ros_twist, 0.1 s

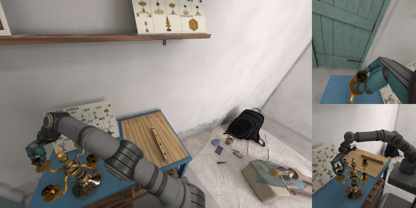R 393 512 258, -37 21 -91, 50 87 0, 13, tips 13 20 104, 13 54 105, 6 37 53. Base. Camera 22 129 706, 76 -29 -59, -36 -93 0

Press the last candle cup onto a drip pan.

twist: {linear: {x: 0.000, y: 0.000, z: -0.015}, angular: {x: 0.00, y: 0.00, z: 0.00}}
gripper: {position: 0.000}
thumb: {thumb_x: 0.000, thumb_y: 0.000, thumb_z: 0.000}
index: {index_x: 0.000, index_y: 0.000, index_z: 0.000}
middle: {middle_x: 0.000, middle_y: 0.000, middle_z: 0.000}
cmd_vel: {linear: {x: 0.000, y: 0.000}, angular: {z: 0.00}}
